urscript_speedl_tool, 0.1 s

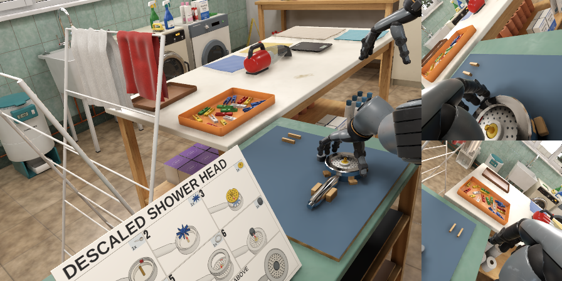R 445 319 999, 0 100 0, -65 0 76, 96, tips 17 -13 122, 29 106 123, 6 107 125, -18 107 121. L 317 581 894, -3 100 0, 34 1 -94, 96, tips 17 24 116, 30 -117 117, 6 -119 118, -19 -118 114. Base. Camera 633, -6 46 89, 99 13 0

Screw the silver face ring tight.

speedl(in_tool([0.000, 0.000, 0.000, 0.00, 0.00, 0.00]), a=5) # right
rq_move(0) # right
set_thumb([0.000, 0.000, 0.000]) # right
set_index([0.000, 0.000, 0.000]) # right
set_middle([0.000, 0.000, 0.000]) # right
set_ring([0.000, 0.000, 0.000]) # right
speedl(in_tool([0.012, -0.009, -0.001, -0.04, -0.04, -2.01]), a=5) # left
rq_move(0) # left
set_thumb([0.000, 0.000, 0.000]) # left
set_index([0.000, 0.000, 0.000]) # left
set_middle([0.000, 0.000, 0.000]) # left
set_ring([0.000, 0.000, 0.000]) # left
set_base([0.000, 0.000, 0.00])
